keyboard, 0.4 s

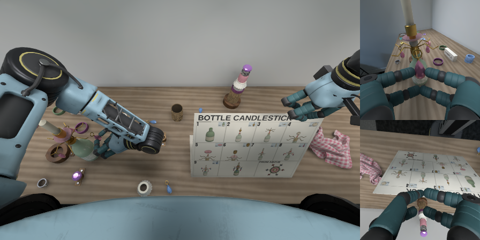R 319 351 213, 0 100 0, -100 0 -9, 0, tips 1 1 132, 19 13 106, -19 13 106, -19 -13 105. L -296 524 213, -94 32 13, 18 12 98, 14, tips 18 15 108, 19 -15 108, -19 -6 108, -19 6 108. Base. Head 0 60. Camera 682, 0 87 50, 100 0 0

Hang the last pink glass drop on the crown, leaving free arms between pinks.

L> a12 f10 e1 x14
